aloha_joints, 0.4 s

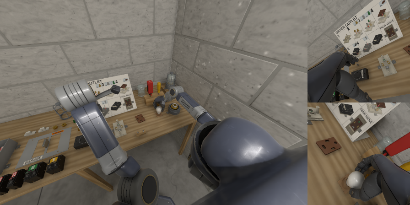R joints 73 57 -71 76 66 -62 -23, 537 -424 70, 0 0 -100, 97 26 0, 44, tips 15 15 125, 24 73 126, 6 74 126, -10 40 66, -21 39 60. L joints -68 68 44 93 -60 -97 -3, 493 -33 281, 0 0 -100, -100 0 0, 96, tips 15 12 123, 21 -106 124, 4 -106 125, -13 -107 122, -28 -104 102. Torso joints 640. Base. Camera 101 -53 648, 60 -44 -67, -59 -81 0
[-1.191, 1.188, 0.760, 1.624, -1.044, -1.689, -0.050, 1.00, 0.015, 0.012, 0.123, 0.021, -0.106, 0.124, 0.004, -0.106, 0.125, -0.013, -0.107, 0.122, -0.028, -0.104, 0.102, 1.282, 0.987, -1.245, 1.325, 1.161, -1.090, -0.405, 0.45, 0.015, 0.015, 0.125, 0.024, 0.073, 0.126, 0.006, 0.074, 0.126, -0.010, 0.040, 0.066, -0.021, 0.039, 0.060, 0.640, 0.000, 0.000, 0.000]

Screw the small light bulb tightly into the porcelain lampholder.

[-1.191, 1.188, 0.760, 1.625, -1.044, -1.689, -0.051, 1.00, 0.015, 0.012, 0.123, 0.021, -0.106, 0.124, 0.004, -0.106, 0.125, -0.013, -0.107, 0.122, -0.028, -0.104, 0.102, 1.279, 1.005, -1.232, 1.326, 1.188, -1.115, -0.430, 0.26, 0.017, 0.042, 0.118, 0.023, 0.061, 0.122, 0.006, 0.060, 0.121, -0.010, 0.040, 0.061, -0.020, 0.039, 0.056, 0.640, 0.000, 0.000, 0.000]
